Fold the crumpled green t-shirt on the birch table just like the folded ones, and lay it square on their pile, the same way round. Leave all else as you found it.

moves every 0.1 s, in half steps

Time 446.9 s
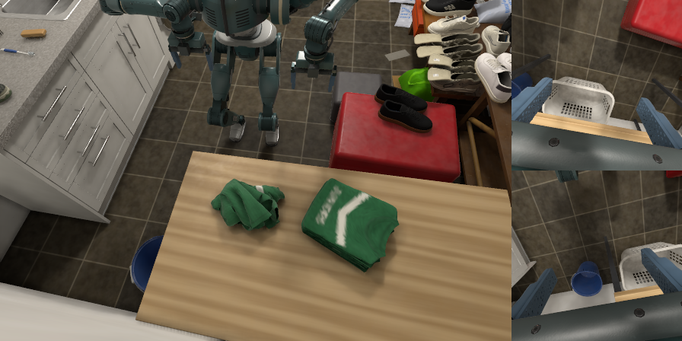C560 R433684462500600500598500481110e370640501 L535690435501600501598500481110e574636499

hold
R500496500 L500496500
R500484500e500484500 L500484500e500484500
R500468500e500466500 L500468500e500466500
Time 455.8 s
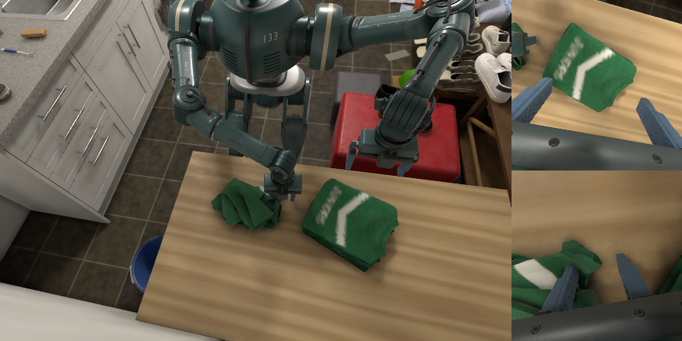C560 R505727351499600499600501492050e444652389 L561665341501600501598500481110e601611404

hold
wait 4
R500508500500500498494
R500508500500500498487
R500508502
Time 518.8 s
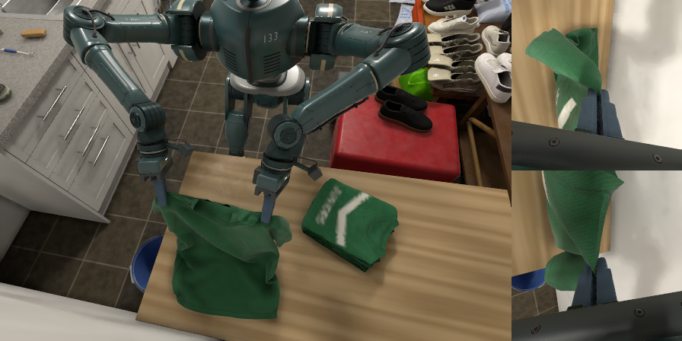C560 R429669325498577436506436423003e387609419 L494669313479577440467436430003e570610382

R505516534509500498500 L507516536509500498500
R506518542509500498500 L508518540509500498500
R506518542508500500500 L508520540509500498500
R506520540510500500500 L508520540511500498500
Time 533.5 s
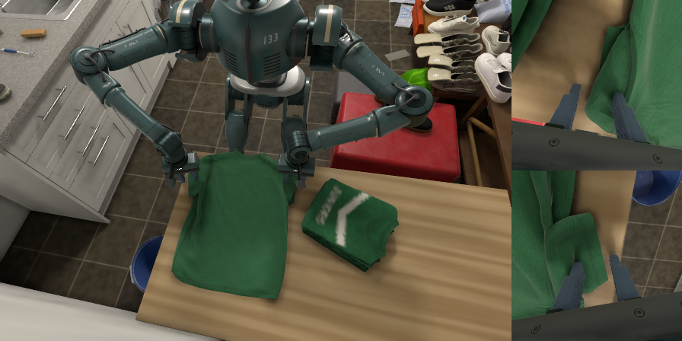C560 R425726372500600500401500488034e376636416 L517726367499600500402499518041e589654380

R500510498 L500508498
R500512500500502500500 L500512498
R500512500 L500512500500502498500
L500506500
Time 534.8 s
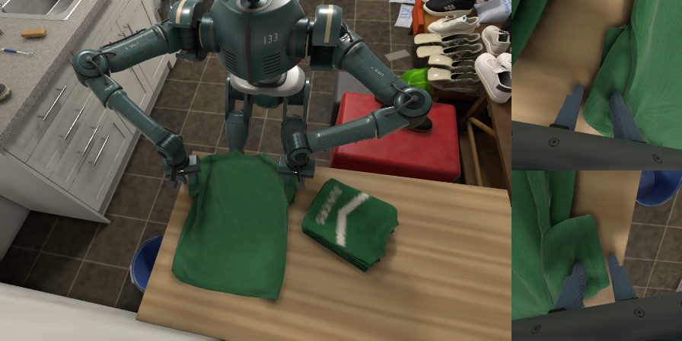C560 R426729372500600500401500488030e376638415 L517729367499600500402499519035e589655380

R498504502500500500496 L500502500500498498495
hold
R498504500500500500497
hold
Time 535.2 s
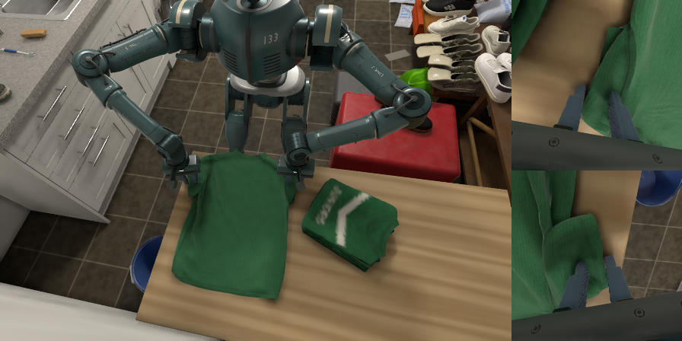C560 R426729372501600500401501488023e376638415 L517728367500600500402500518030e589655380

R498504500500502502497 L500502500500500500492
hold
hold
L500504498500500498503
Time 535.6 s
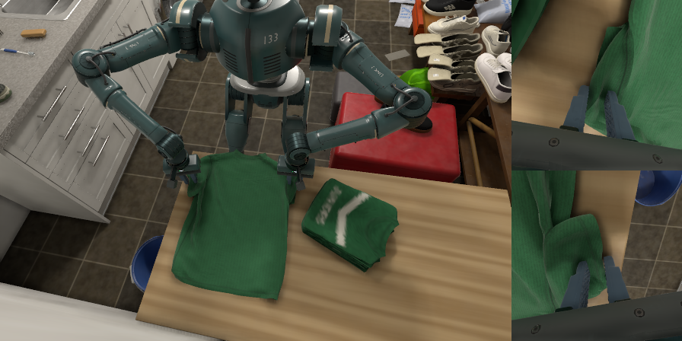C560 R426729372500600499401500489020e376638415 L517728367500600500402500518023e589655380

R500504500502500500495 L500504498500500498497
L500502500
L500502500500500500500
hold
hold
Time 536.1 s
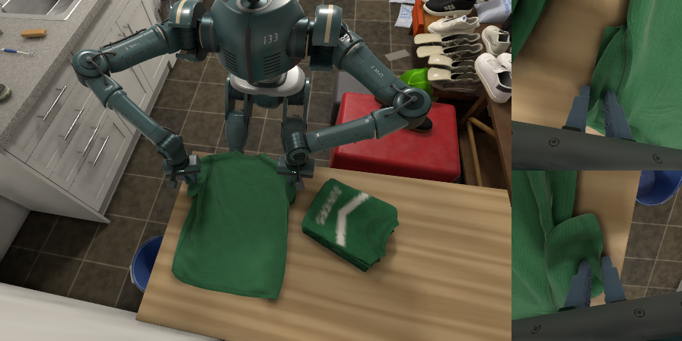C560 R426729372500600500401500489015e376638415 L517728367500600500402500518020e589655380

R498504502500500500496 L502504500500500500493
hold
R498504500
L500502500
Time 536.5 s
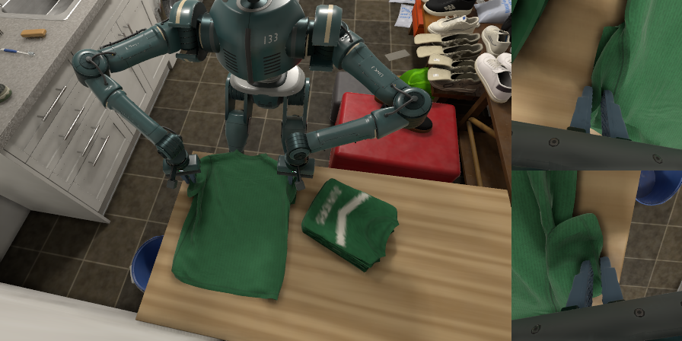C560 R426729372501600500401501489012e376638415 L517729367499600500402500518013e589655380

R498504500500500502497 L500502500500500498497
R498504500500500502497 L500502500500500498497
hold
hold
R498504500500500500497 L500504498500500500496
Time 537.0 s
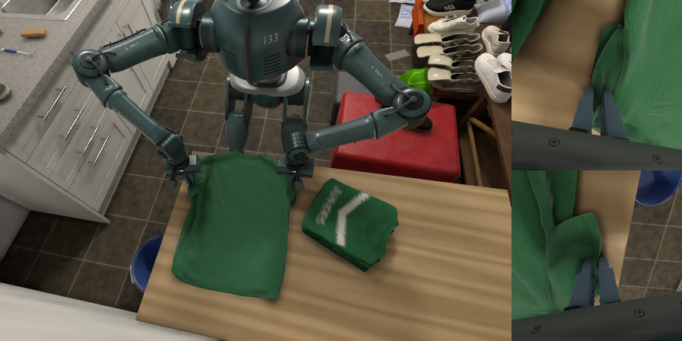C560 R426729372500600500401500489008e376638415 L516728367500600500402500518011e588655380

hold
R500504500500500500504 L500502500500500500503
hold
R500504502500500500495 L500504500500500500495
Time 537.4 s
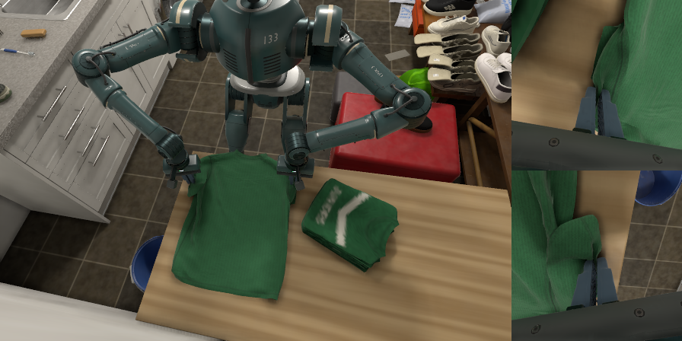C560 R426729372500600499401500489004e376638415 L516728367500600499402500518006e589655380

hold
hold
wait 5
R495498503 L502494498
R493492505 L504486499
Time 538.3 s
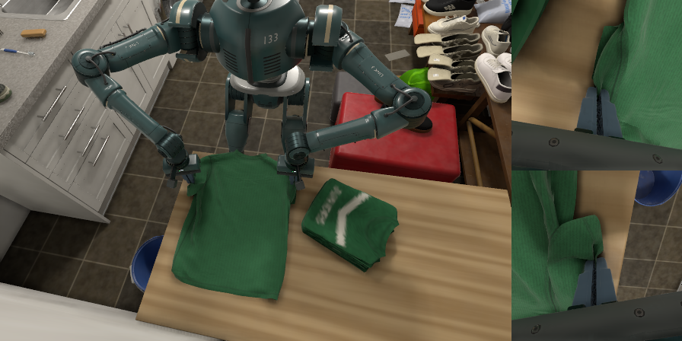C560 R425729372500600499401500489002e376637416 L517728367500600499402500518004e589655380

R493488505 L507480497
R494486507 L507480497
R494484507 L506480499
R493486505 L506478499
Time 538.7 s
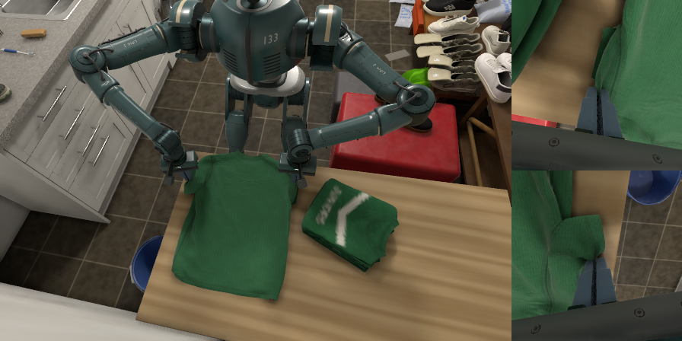C560 R424726374500600500401500489002e374636418 L518724367500600499402500518004e590653381

R493492507 L502476498
R492498511e489508512 L496476499
R490500510e487514514 L494476501
R490500510e489514512 L493476503
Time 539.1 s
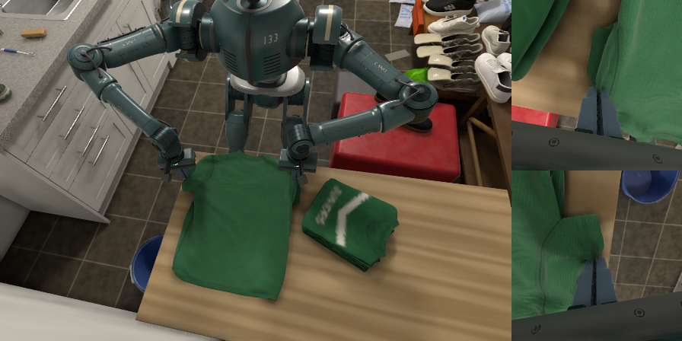C560 R422725375500600500401500489002e372637421 L518718366500600499402500518004e591651381

R490500510e489506514 L495476503
R490500510e491504513 L496474501
R490500510 L494474501
R492500511 L494478501
